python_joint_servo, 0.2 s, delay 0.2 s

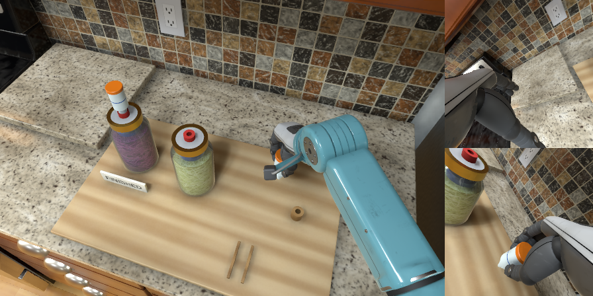R joints 83 89 -69 102 85 -61 10, 473 -482 153, -1 0 -100, 100 8 -1, 23, tips 15 27 124, 25 66 125, 7 65 125. L joints 124 26 -89 89 82 -87 62, 550 101 325, 0 0 -100, -100 0 0, 96, tips 15 12 123, 21 -106 124, 4 -106 125. Torso joints 325. Camera 111 -337 702, 60 -4 -80, -8 -100 -1
right.servo_j([1.441, 1.545, -1.198, 1.782, 1.485, -1.069, 0.176])
right.gripper.move(0.023)
right.move_thumb(0.015, 0.027, 0.124)
right.move_index(0.025, 0.066, 0.125)
right.move_middle(0.007, 0.065, 0.125)
left.servo_j([2.165, 0.459, -1.546, 1.545, 1.425, -1.520, 1.088])
left.gripper.move(0.096)
left.move_thumb(0.015, 0.012, 0.123)
left.move_index(0.021, -0.106, 0.124)
left.move_middle(0.004, -0.106, 0.125)
torso.move(0.325)

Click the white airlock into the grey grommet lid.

right.servo_j([1.571, 1.277, -1.121, 1.675, 1.457, -1.278, 0.185])
right.gripper.move(0.008)
right.move_thumb(0.018, 0.055, 0.114)
right.move_index(0.022, 0.052, 0.120)
right.move_middle(0.005, 0.051, 0.118)
left.servo_j([2.165, 0.460, -1.545, 1.545, 1.426, -1.521, 1.087])
